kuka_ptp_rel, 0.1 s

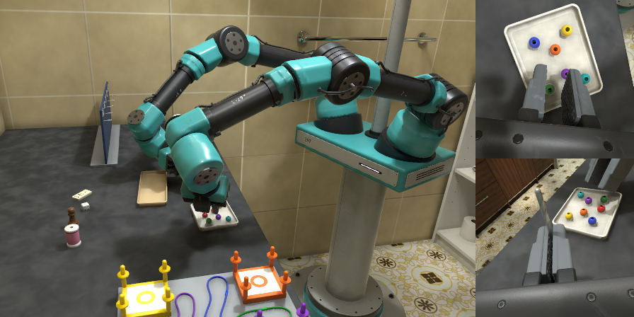R joints 0 70 59 57 83 55, 704 -18 70, -25 95 -18, 97 25 0, 2. L joints -5 71 46 8 87 52, 748 130 52, -40 -41 -82, -71 70 -1, 20. Camera 1158 819 516, -53 -75 -40, -83 56 4

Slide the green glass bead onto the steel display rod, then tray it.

R: PTP_REL {A1 -0.47, A2 -1.05, A3 0.38, A4 0.71, A5 -0.83, A6 0.81}
R: GRIP(0.3)
L: PTP_REL {A1 0.10, A2 0.30, A3 -0.07, A4 -0.03, A5 -0.21, A6 -0.11}
